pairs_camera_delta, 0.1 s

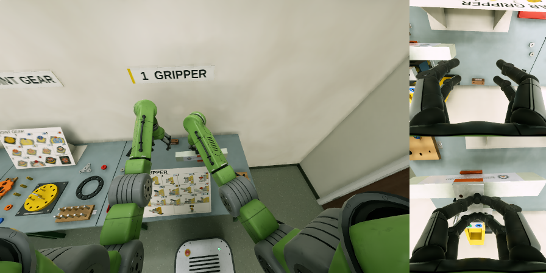R -37 56 786, 1 44 90, -100 7 -3, 8, tips 18 -13 146, 18 12 145, -18 4 146, -18 -6 146. L -243 53 752, -1 64 77, -100 6 -6, 67, tips 18 41 147, 18 -41 147, -18 -41 147, -18 41 147. Base. Camera 1686, 0 -65 -76

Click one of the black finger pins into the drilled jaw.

R: position x=+0 y=+0 z=+0 grip=+1 thumb thumb_x=+0 thumb_y=-1 thumb_z=+0 index index_x=+0 index_y=+1 index_z=+0 middle middle_x=+0 middle_y=+1 middle_z=+0 ring ring_x=+0 ring_y=-1 ring_z=+0 | L: rotation rx=+0.0 ry=+0.0 rz=+0.0 grip=-1 index index_x=+0 index_y=+0 index_z=+0 middle middle_x=+0 middle_y=+0 middle_z=+0 ring ring_x=+0 ring_y=+0 ring_z=+0 | base forward=+0 left=+0 turn_left=+0.0
